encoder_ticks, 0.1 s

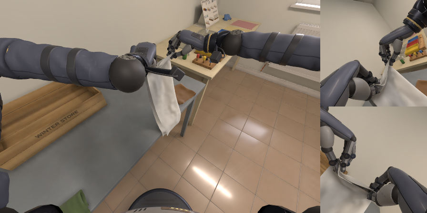R joints 110 44 -113 94 3 16 98, 622 -45 350, 31 57 -76, 36 67 65, 1, tips 16 38 126, 23 53 126, 4 54 127, -13 47 122, -28 49 109. L joints 106 31 -95 128 31 -88 95, 536 28 351, 57 -7 -82, -81 9 -57, 0, tips 15 -37 125, 23 -52 126, 3 -50 126, -12 -47 122, -27 -49 109. Torso joints 698. Base. Head 0 50. Camera 127 0 605, 64 0 -77, 0 -100 0
3300,2545,761,3113,2082,2226,3162,1,16,38,126,23,53,126,4,54,127,-13,47,122,-28,49,109,3251,2395,969,3500,2397,1052,3134,0,15,-37,125,23,-52,126,3,-50,126,-12,-47,122,-27,-49,109,698,0,0,2048,2049,2617

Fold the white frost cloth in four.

3267,2493,773,3060,2085,2223,3155,0,18,63,116,20,38,120,4,46,123,-13,48,122,-28,49,109,3228,2444,952,3492,2360,1103,3115,0,18,-62,115,20,-36,120,4,-43,122,-12,-47,122,-27,-49,109,698,0,0,2048,2049,2617
